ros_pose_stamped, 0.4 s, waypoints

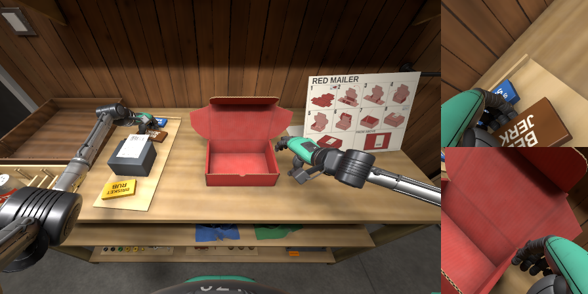R 451 -208 959, 28 9 -96, 91 28 30, 72, tips 15 3 125, 21 90 126, 4 90 125, -12 91 122, -28 92 108. L 655 301 883, 3 -1 -100, -97 25 -3, 66, tips 15 -6 124, 21 -87 126, 4 -87 125, -12 -87 122, -27 -87 110. Base. Head 0 45. Camera 97 0 1402, 68 0 -73, 0 -100 0
right_pose: {position: {x: 0.4507, y: -0.2085, z: 0.9589}, orientation: {x: 0.585, y: 0.797, z: 0.122, w: 0.086}}
right_gripper: {position: 0.0721}
right_thumb: {thumb_x: 0.0148, thumb_y: 0.0030, thumb_z: 0.1248}
right_index: {index_x: 0.0207, index_y: 0.0902, index_z: 0.1256}
right_middle: {middle_x: 0.0038, middle_y: 0.0902, middle_z: 0.1252}
right_ring: {ring_x: -0.0123, ring_y: 0.0909, ring_z: 0.1219}
right_little: {little_x: -0.0276, little_y: 0.0924, little_z: 0.1080}
left_pose: {position: {x: 0.6554, y: 0.3014, z: 0.8833}, orientation: {x: -0.613, y: 0.790, z: -0.013, w: 0.011}}
left_gripper: {position: 0.0656}
left_thumb: {thumb_x: 0.0150, thumb_y: -0.0062, thumb_z: 0.1242}
left_index: {index_x: 0.0209, index_y: -0.0870, index_z: 0.1256}
left_middle: {middle_x: 0.0043, middle_y: -0.0867, middle_z: 0.1252}
left_ring: {ring_x: -0.0124, ring_y: -0.0871, ring_z: 0.1218}
left_little: {little_x: -0.0272, little_y: -0.0871, little_z: 0.1098}
base: {forward: 0.0000, left: 0.0000, turn_left: 0.000}
head: {pan: -0.001, tilt: 0.785}

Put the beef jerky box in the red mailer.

right_pose: {position: {x: 0.4511, y: -0.2082, z: 0.9587}, orientation: {x: 0.585, y: 0.797, z: 0.122, w: 0.086}}
right_gripper: {position: 0.0723}
right_thumb: {thumb_x: 0.0148, thumb_y: 0.0031, thumb_z: 0.1248}
right_index: {index_x: 0.0207, index_y: 0.0899, index_z: 0.1255}
right_ring: {ring_x: -0.0123, ring_y: 0.0910, ring_z: 0.1219}
right_little: {little_x: -0.0278, little_y: 0.0918, little_z: 0.1088}
left_pose: {position: {x: 0.6559, y: 0.3016, z: 0.8823}, orientation: {x: -0.613, y: 0.790, z: -0.014, w: 0.012}}
left_gripper: {position: 0.0410}
left_thumb: {thumb_x: 0.0158, thumb_y: -0.0178, thumb_z: 0.1243}
left_index: {index_x: 0.0209, index_y: -0.0806, index_z: 0.1257}
left_middle: {middle_x: 0.0043, middle_y: -0.0815, middle_z: 0.1252}
left_ring: {ring_x: -0.0125, ring_y: -0.0795, ring_z: 0.1219}
left_little: {little_x: -0.0271, little_y: -0.0813, little_z: 0.1092}
base: {forward: -0.0001, left: -0.0001, turn_left: 0.000}
head: {pan: -0.003, tilt: 0.785}
